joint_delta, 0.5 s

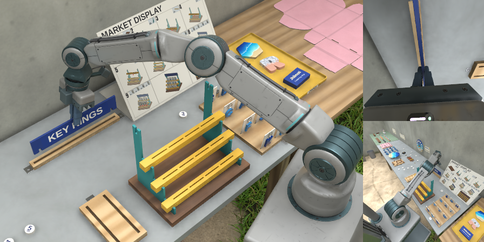R joints 4 63 35 48 -21 68 -56, 759 152 897, 6 21 -98, -96 27 -1, 5. Torso joints 479. Base. Camera -35 821 1895, 38 -59 -71, -84 -54 0

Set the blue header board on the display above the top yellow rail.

R609287539791540420529496 B500500500
